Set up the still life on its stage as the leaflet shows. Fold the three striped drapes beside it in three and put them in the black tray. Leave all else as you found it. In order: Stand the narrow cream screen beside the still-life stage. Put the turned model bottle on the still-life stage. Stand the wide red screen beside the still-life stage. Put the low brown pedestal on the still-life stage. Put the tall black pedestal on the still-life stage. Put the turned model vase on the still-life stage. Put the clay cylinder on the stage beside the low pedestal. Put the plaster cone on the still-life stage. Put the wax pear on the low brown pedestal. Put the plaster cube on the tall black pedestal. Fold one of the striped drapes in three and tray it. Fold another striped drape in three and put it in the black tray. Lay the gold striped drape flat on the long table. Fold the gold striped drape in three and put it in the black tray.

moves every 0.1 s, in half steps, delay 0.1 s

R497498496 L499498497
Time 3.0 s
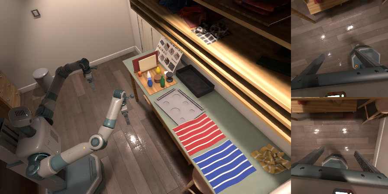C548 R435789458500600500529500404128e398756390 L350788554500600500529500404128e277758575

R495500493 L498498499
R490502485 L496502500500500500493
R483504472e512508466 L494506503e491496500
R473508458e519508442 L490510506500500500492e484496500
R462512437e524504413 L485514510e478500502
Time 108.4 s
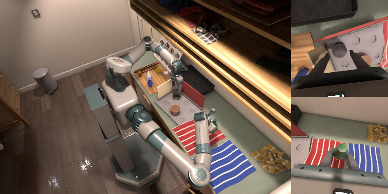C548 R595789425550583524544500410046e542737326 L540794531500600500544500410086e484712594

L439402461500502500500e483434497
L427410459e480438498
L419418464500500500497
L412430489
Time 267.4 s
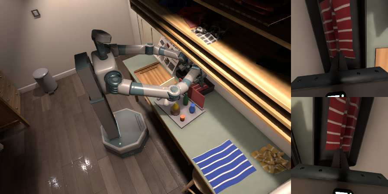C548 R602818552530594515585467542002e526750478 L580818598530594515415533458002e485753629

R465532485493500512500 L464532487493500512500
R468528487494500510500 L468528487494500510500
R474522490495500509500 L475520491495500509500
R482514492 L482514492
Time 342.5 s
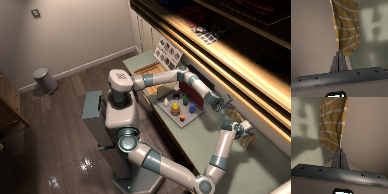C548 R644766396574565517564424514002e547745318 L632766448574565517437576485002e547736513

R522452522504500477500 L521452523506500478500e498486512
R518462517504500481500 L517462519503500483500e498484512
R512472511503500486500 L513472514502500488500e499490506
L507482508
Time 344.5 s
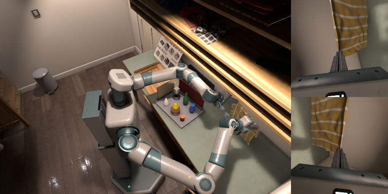C548 R648758403582553520552415512002e548746322 L636758455582554520448584488002e545733519

B492542513
B490550515
B489556517
B488562519
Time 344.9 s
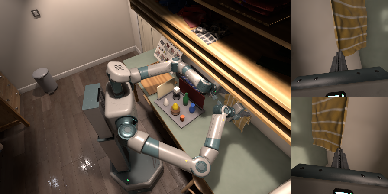C548 R644758430581553523552415514002e547746342 L629758482581554522448584485002e538733539

B487567520
B486570521
B486572522
B486573523
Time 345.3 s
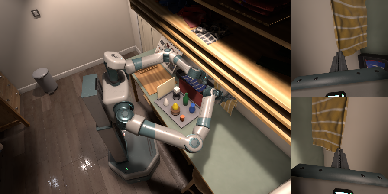C548 R635758469580553527551415517002e544746374 L618758520580554527449584482002e524733571

B486572522
B486570521
B487567521
B488563520
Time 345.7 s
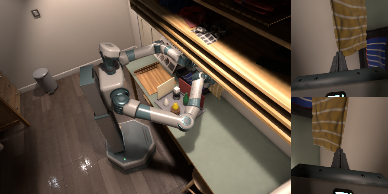C548 R622758515578553532549415520002e537746418 L601758565578554532451584479002e502733613

B489557518
B490551515
B492543513
B494535510
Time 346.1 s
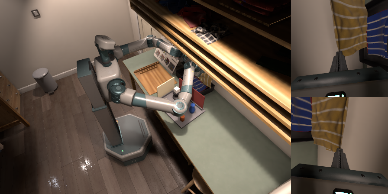C548 R613758542577553535549415522002e532746439 L590758591577554535452584477002e490733632

B496525508
B497516505
hold
hold
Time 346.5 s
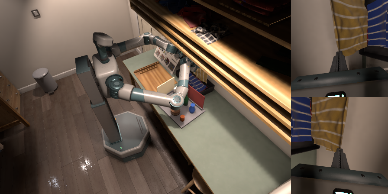C548 R608758555576553537548416523002e529746453 L584758604576554537452584476002e482733644

hold
hold
hold
hold
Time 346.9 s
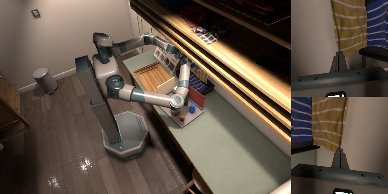C548 R608758554576553537548415523002e529746453 L585758602576554537452584476002e482733644

hold
hold
hold
hold
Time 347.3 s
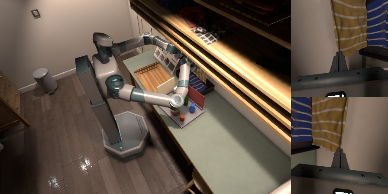C548 R608758555576553537548415523002e529746453 L584758603576554537452584476002e482733645

hold
hold
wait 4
R494498499 L494500499
R488500498 L488500498
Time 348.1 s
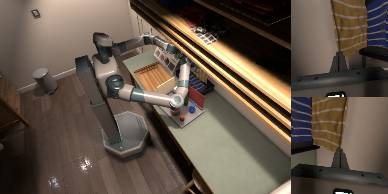C548 R608758554576553537548415523002e529746453 L584758603576554537452584476002e482733645

R479504493499500502500 L479504493499500502500
R471508491 L471506491
R462512486498498503500 L462510486498498503500
R455514482498498503500 L454514483498498503500
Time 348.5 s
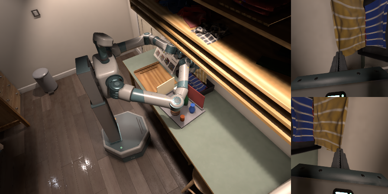C548 R605759553576554537549416523002e528746452 L582759601576554537452584476002e482733645

R447518480497498505500 L447518480498498503500
R445524480497498505500 L446522479499498506500
R449532480496498507500 L447530480498498508500
R456542484495498509500 L454540483497498510500
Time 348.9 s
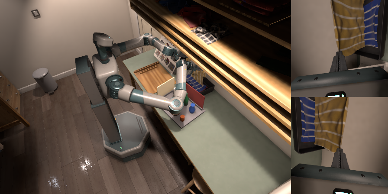C548 R598762550574556537550417525002e527748447 L574762598574556537450583475002e481735646

R467552489493500512500 L466552488494500510500
R481558494492500514500 L479558493493500512500
R501556503492500514500 L498554503492500514500
R519548511491500516500 L518548513491500516500
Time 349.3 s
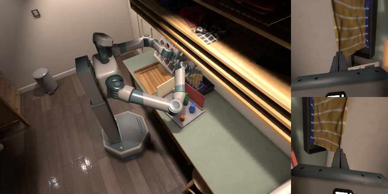C548 R593770548570562536555421528002e526750445 L569770596570561536445579472002e481739646

R531540518491500516500 L531542518491500516500
R538538522492500514500 L538540522491500516500e505504491
R538538522492500514500 L538540522492500514500
R538542522493500512500 L538542522493500512500
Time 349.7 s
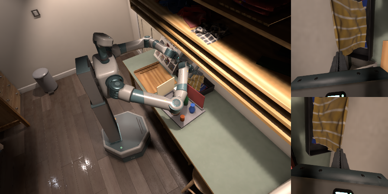C548 R599777551564569533562428531002e527751450 L574777599564569533438572469002e481742645

R537542521493500512500 L537542521493500512500
R534544521493500512500 L535546520493500512500
R535544520493500512500 L534546521493500512500
R533546519494500510500 L535546520493500512500
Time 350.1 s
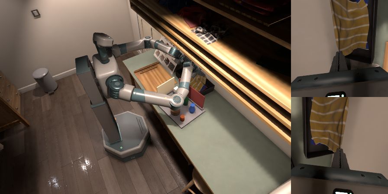C548 R605785555558576530567434534002e529751459 L581785602558575530433566466002e482743642

R535544520494500510500 L535546520494500510500
R533544519494500510500 L535544520494500510500
R533542519494500510500 L533544519494500510500
R531540518494500510500 L532542520492500509500
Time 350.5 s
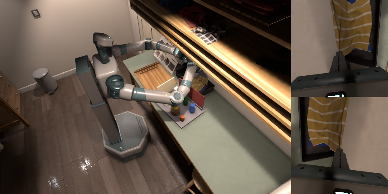C548 R611793557554580527571440536002e530752467 L587793605553580528429560464002e484745639

R527536517495500509500 L528536516492500509500
R523530513495500509500 L523530513
R516522509 L515522511497500505500
R510514506 L509516508498500503500
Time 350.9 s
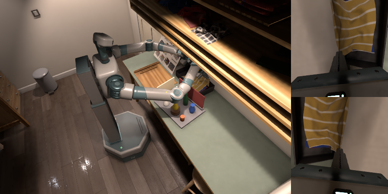C548 R615798560550583526574444537002e530752474 L591798607550583525426556462002e485746636

R505506503497500501500
R502502501
L500498500
hold
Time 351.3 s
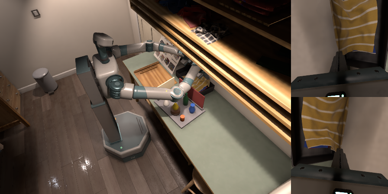C548 R617800560549584525574445538002e531751477 L592800608549584525425555462002e485747634

hold
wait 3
R496498503 L496496500
hold
hold
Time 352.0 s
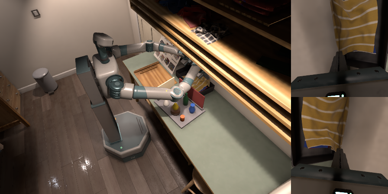C548 R617800560549584525574445538002e531751477 L592800608549584525426555462002e485747634

L497496501
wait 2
R492500498499500502500 L494500499499500502500
R489504496498500503500 L489504496498500503500
R482512492496500507500 L482512492496500507500
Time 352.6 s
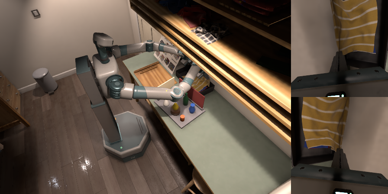C548 R616800560549584524575446538002e531751477 L592800608548584525425554462002e485747634

R475518488495500509500 L475518488495500509500
R468526484495500513500 L467526486493500512500
R461530480494500515500 L461532483494500515500
R459534479493500517500 L458534481493500517500
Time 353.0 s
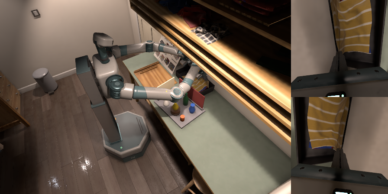C548 R613803559544587522577450540002e530752476 L589803606544587522423550460002e485748635

R457534478490500517500e498504503 L457536478492500518500
R457536478490500517500e500502504 L455536477490500517500
R457536478490500517500 L455538477490500517500
R455536477490500517500 L454538479490500517500
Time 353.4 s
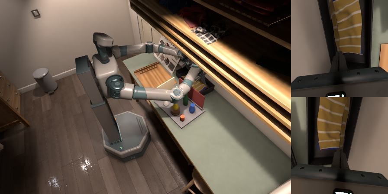C548 R607809555536591518581459542001e530753475 L582809603536591519419541459002e485751634

R454538479490500517500 L456538480490500517500
R454538479490500517500 L456538480490500517500e499514493
R456538480491500516500 L459538479491500516500
R462534481492500514500 L462532481492500514500
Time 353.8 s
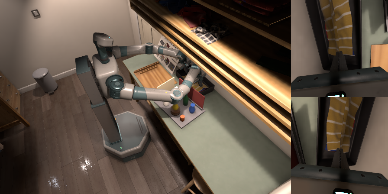C548 R600815552528595514585469543001e530755474 L576815600528595514415531457002e484754634

R466528483495500513500 L466528483493500512500
R473520487496500511500 L473522487494500510500
R480514491 L478516490
R487508495497500505500
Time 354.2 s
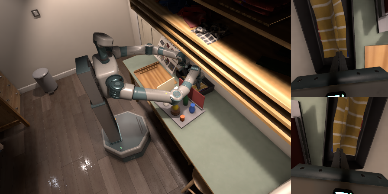C548 R595820549521597511586476544001e529757474 L571820597521597510414524456002e483756634

hold
hold
L497498501
hold
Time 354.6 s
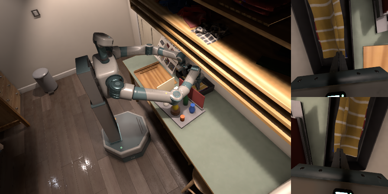C548 R594821549520598510587478544001e529757474 L570821597520597510413523456002e483757634

hold
L497498501
R496498500500500500514 L496500500499500502514
R492502498498500503507 L492502498497500505507
R490504497496500507500 L490504497495500509500
R490504497494500510509 L491504495494500510509
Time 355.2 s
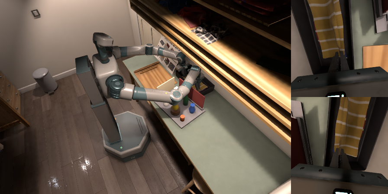C548 R594821549519598510587479544007e529757474 L570821597519598509413521455008e483757634

R492502498494500510500 L493502496494500510500
R492500498493500512500 L494500499494500510500
R492500498494500510500 L492498498494502510500
R490498497494500510500 L489500496496500511500
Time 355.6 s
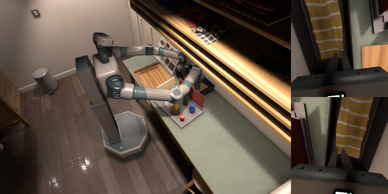C548 R593822548513599507588486545017e529756477 L569822596513599506412514455017e484756632

R488500493494500510500 L485500494496500511500
R483500493493502512500 L483502493496500511500
R483500493494500510500 L483500493494500510500
R485498494495500509500 L485498494495500509500
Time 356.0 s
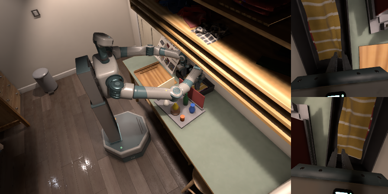C548 R591823548507600503589493545017e530755481 L567822595507600504411508455017e485756630

R489492496497500505500 L489492496496500507500
R493482496 L492484498
R497470498499500502497 L497470501499500502497
R502458501500500500497 L501458503500500500497
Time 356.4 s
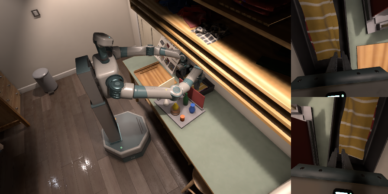C548 R590821547503600502589496545017e530754482 L566821595503600502411504455014e486755629

R505446503500500500495 L504446505
R508438507501500498500 L509438505501500498500
R509436508502500497500 L510438506502500497496
R508444507503500495500 L510444506503500495500
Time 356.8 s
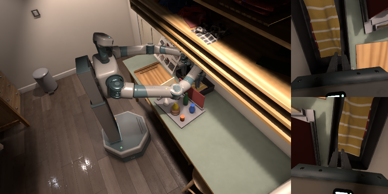C548 R591814547504600502589496545012e530751483 L567813595504600502411504455010e486752629

R507454504 L507454504503500495500
R505466503 L504466505
R503478502501500498503 L501478503
hold
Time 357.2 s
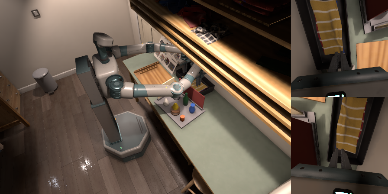C548 R593807548506600503589493545014e531747483 L568807596506600503411507455010e487748630

R497494501499500497495
hold
hold
R498498499500500500500
